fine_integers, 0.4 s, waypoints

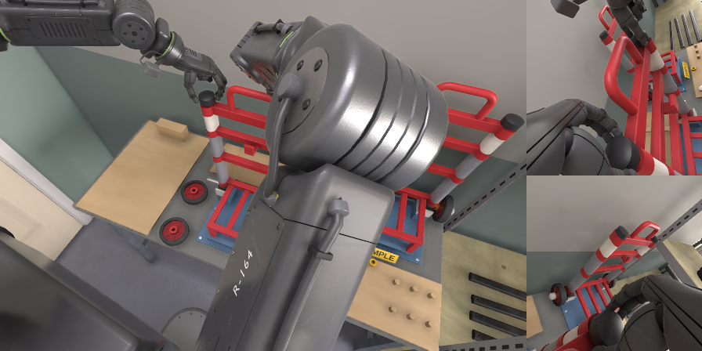R 581 -98 458, -1 0 -100, 58 -82 0, 37, tips 12 14 105, 20 64 105, 5 63 105, -8 35 48, -18 35 43. L 556 134 458, -1 0 -100, -71 70 0, 37, tips 14 -14 105, 20 -63 105, 6 -65 105, -9 -35 48, -18 -35 43. Base. Camera 162 -223 890, 50 27 -83, 47 -88 0
58130,-9804,45800,29930,9525,-101,3659,1240,1404,10462,2048,6360,10538,458,6287,10527,-811,3464,4757,-1839,3475,4327,55600,13389,45849,12120,-28889,-17,3709,1383,-1444,10471,2047,-6307,10518,573,-6520,10510,-873,-3545,4760,-1826,-3492,4324,0,0,0

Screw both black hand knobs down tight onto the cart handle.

58064,-9813,45803,22295,22237,-72,4358,1249,1084,10461,2048,6673,10538,559,6749,10529,-809,3358,5359,-1747,3343,4820,55517,13254,45947,24077,-20145,-52,4489,1283,-1044,10471,2044,-6722,10515,572,-6748,10507,-867,-3404,5482,-1845,-3408,4832,-5,4,2
